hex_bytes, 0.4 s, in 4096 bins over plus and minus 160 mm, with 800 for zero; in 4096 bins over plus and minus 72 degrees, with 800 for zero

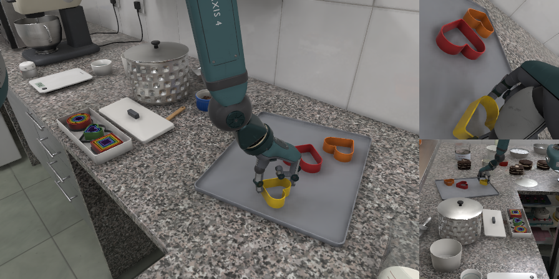R 136 453 493, 0 100 -2, 97 0 23, 41, tips 15 8 124, 15 83 125, 6 43 69. Base. Camera 498, -2 56 83, 100 3 0

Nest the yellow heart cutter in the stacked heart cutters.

9A863568D7FC7FC78FBB1800800800800800800800800800800800800
